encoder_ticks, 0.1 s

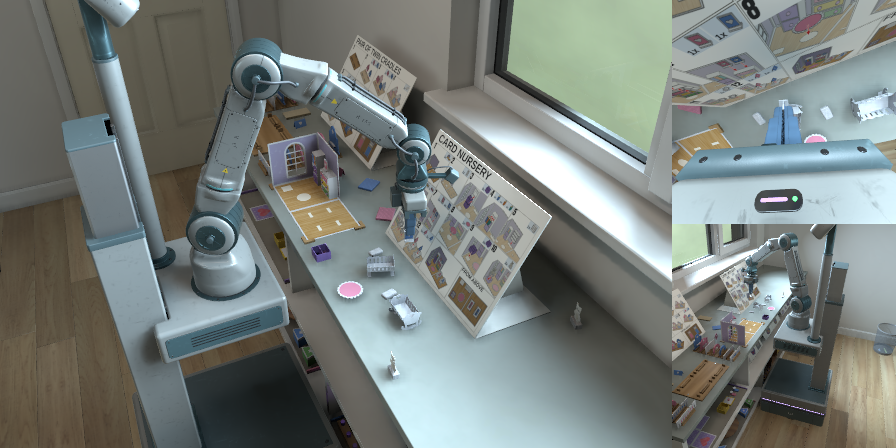R joints 24 16 2 112 4 53 -7, 470 -152 840, 1 6 -100, -30 -95 -6, 1. Torso joints 341. Base. Camera -110 -1229 1710, 29 77 -57, 92 -38 -5
2323,2228,2075,3319,2091,2655,1969,1,341,0,0,2048

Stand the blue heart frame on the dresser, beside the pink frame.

2264,2191,2079,3373,2109,2630,2128,3,341,0,0,2048
